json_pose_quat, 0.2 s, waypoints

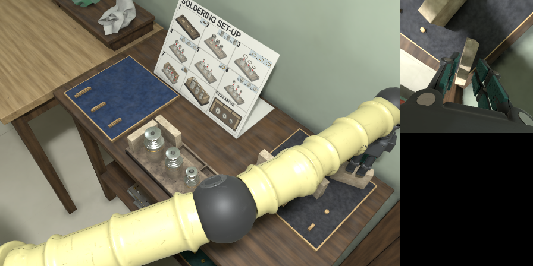R 911 -702 111, 0 0 -100, 97 23 0, 36. Camera 199 -687 977, 49 36 -79, 60 -80 0
{"arm": {"position": [0.911, -0.702, 0.111], "rotation": [0.001, -0.620, -0.785, -0.001], "gripper": 0.036}}

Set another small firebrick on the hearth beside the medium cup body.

{"arm": {"position": [0.911, -0.702, 0.102]}}
